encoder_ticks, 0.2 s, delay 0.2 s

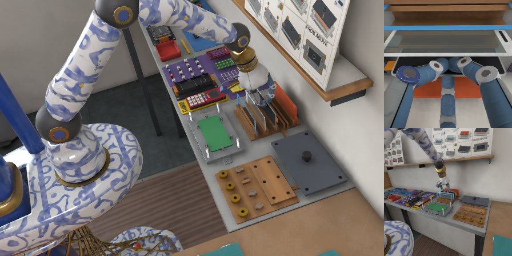R joints 8 37 7 93 -10 35 -49, 625 -34 923, 25 -4 -97, 58 80 12, 3, tips 0 -7 148, 7 4 148, -11 6 148. Torso joints 541. Base. Camera 189 -841 1695, 18 72 -68, 91 -38 -17
2136,2471,2126,3111,1935,2447,1495,3,0,-7,148,7,4,148,-11,6,148,541,0,0,2048

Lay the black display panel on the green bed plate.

2136,2467,2127,3111,1936,2451,1495,0,0,3,141,-7,-4,137,7,-4,138,541,0,0,2048
